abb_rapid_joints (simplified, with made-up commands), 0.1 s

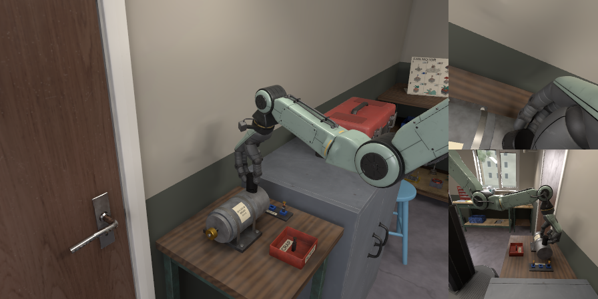R joints -6 34 71 -2 -88 8, 715 86 156, -33 2 -94, 94 -2 -33, 30, tips 21 32 148, 31 80 150, 8 82 150, -13 52 68. Torso joints 812. Camera -16 660 673, 77 -49 -41, -54 -84 1
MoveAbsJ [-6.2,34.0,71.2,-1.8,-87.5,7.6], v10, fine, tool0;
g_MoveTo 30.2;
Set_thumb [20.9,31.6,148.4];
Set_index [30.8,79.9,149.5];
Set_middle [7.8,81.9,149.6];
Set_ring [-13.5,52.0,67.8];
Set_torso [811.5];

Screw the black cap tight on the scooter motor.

MoveAbsJ [-7.5,33.7,71.7,-7.7,-89.7,26.5], v300, fine, tool0;
g_MoveTo 15.6;
Set_thumb [22.4,56.2,141.3];
Set_index [29.1,68.8,146.5];
Set_middle [7.2,68.0,144.6];
Set_ring [-13.5,51.4,67.7];
